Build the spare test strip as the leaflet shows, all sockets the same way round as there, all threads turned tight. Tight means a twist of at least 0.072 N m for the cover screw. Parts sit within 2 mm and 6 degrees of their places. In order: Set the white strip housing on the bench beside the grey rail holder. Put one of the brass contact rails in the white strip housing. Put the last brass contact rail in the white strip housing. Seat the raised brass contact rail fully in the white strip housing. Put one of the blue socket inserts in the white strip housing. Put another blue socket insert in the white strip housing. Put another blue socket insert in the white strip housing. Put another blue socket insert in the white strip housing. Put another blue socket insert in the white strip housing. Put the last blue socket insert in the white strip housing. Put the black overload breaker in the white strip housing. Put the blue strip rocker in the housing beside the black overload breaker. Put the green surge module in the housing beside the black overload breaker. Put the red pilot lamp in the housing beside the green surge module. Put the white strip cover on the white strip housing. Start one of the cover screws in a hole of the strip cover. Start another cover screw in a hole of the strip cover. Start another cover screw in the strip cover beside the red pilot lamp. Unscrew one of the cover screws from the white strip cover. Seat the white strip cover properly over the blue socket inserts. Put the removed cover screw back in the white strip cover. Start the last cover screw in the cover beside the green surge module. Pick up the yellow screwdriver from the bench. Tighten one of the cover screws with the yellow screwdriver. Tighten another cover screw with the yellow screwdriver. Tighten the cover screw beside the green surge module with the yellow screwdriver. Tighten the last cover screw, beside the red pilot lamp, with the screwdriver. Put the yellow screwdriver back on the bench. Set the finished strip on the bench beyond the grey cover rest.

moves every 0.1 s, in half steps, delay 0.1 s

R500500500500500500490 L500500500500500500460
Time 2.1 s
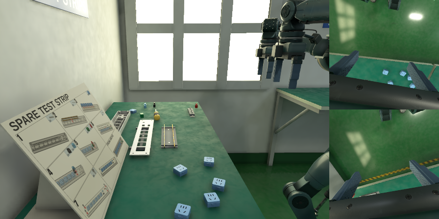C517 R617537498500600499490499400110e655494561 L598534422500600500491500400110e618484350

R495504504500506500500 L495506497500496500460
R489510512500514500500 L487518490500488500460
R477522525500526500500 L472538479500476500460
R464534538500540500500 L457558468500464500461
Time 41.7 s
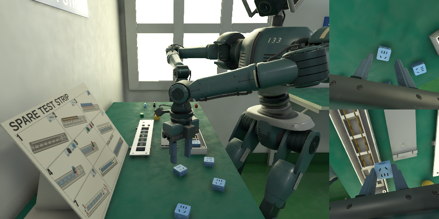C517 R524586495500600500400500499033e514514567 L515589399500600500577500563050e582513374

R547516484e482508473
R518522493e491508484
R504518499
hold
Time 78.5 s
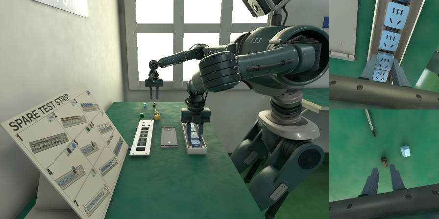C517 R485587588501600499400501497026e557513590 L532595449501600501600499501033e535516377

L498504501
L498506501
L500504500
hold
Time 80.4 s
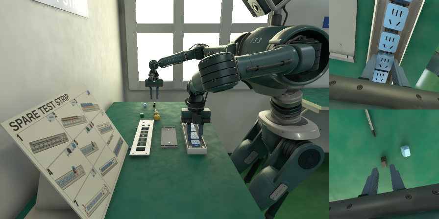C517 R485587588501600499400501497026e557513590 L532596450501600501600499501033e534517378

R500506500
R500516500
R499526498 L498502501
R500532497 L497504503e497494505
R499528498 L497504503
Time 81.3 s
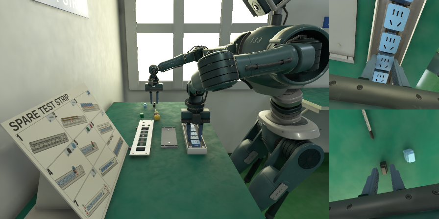C517 R485595587501600499400501496026e555516588 L532597450501600500600499501033e534516379

R500500500500500500474 L497502503500500500510
hold
hold
L500500500
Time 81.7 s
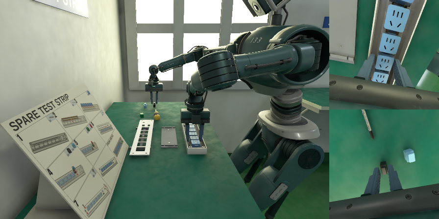C517 R485595587501600499400501497014e555516588 L532597450501600500600499501043e534516379

hold
hold
hold
hold
R501486502 L500486500
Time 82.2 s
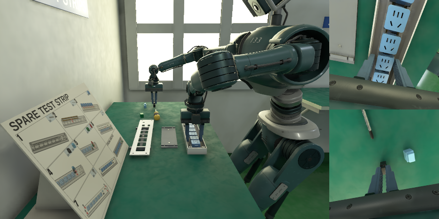C517 R485595587501600499400501497009e555516588 L532597450501600500600499501043e534516379

R502468499 L499470498
R508446485 L495448494500498500500
R521434466 L484434484500492500500
R541452434499502498500 L455446462500476500500
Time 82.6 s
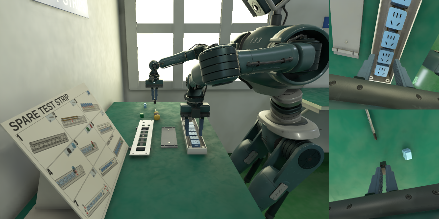C517 R486586585500600499400500496009e557513590 L531588449501600500600499502043e534513377

R558482404 L428470440500464500500
R566498389 L423488434500462500500
R569502387 L433496442500466500500
R568502388 L451500460500476500500
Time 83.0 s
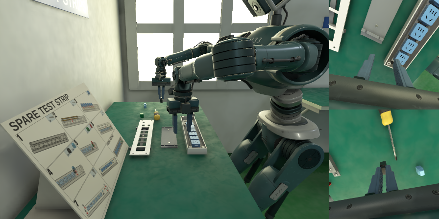C517 R499582564501600499400501497009e564510594 L517582437501600500596499527043e540508369

R568502388499502498500 L469500476500484500500
R568502385e481498490 L485500489
R568502385e470494483
R568502388500502500500
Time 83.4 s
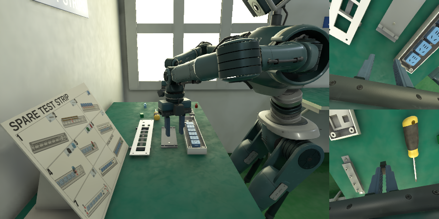C517 R513582540501600499400501498009e563510594 L511582432501600501593499536043e542509366

R566502389
R566502389
R563502392
R556502405499502498500
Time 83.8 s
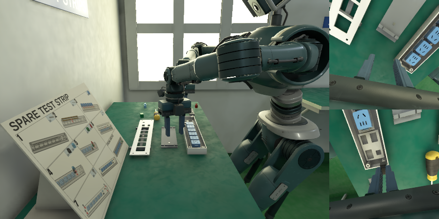C517 R528582515501600499400501499009e552511586 L511582432501600500593499536043e541509366

R546504424e451508445
R528516456e469508463 Le499494498
R510524481
R502516496
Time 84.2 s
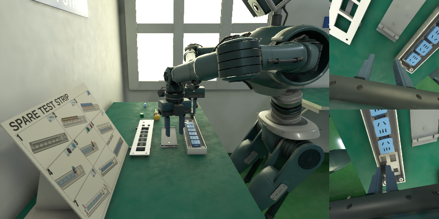C517 R536584502501600499400501500009e542513575 L511582432501600500593499536043e541508366

R500506500498500501500
hold
hold
R500512500
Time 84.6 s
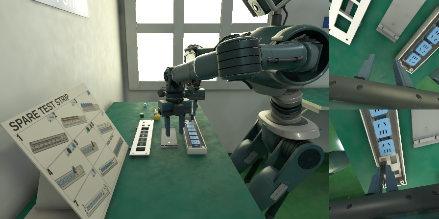C517 R536586501501600498400501500009e542514575 L511582432501600500593499536043e541508366

R500522500
R500526500
R498522501
R498518501
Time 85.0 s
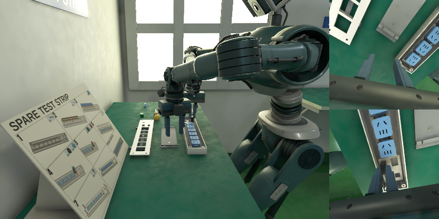C517 R536590501501600498400501500009e542516574 L511582432501600500593499536043e541508366

R500514500
hold
R500502500
hold
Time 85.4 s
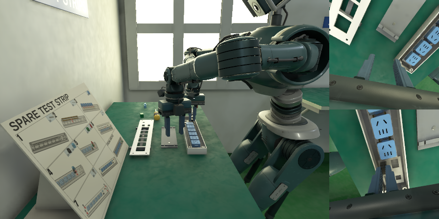C517 R536592502501600498400501500009e542518574 L511582432501600500593499536043e541508366

hold
R498502501
R498506501
R498506501
R498504501500500500510
R498502501500500500509
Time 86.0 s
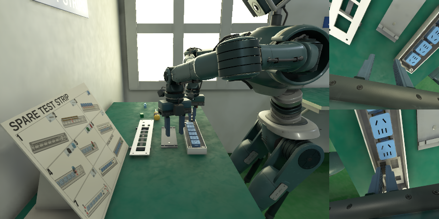C517 R536593502501600498400501500009e542518574 L511582432501600500593499536043e541508366

R498502501
hold
hold
hold
R500486500
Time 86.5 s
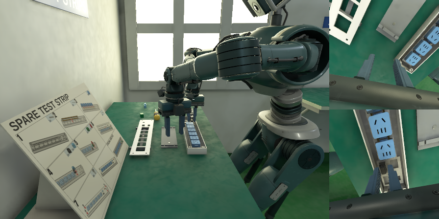C517 R535594502501600498400501500018e542519574 L511582432501600500593499536043e541508366

R497474505
R479472528
R457476552500498500510
R440486574500496500500
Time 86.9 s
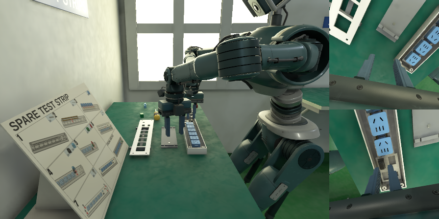C517 R534589504501600498400501500018e543516577 L511582432501600500593499536043e541508366

R427494588500496500500
R423500594500496500500
R421500596500496500500e530486527
R422500597500496500500
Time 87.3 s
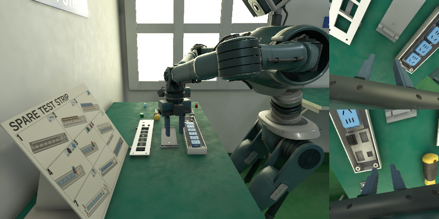C517 R519588523501600498400501497028e553513586 L511582432501600500593499536043e541508366

R419498597501494502500
R421498596
R421498596501496502500
R421500596500496500500
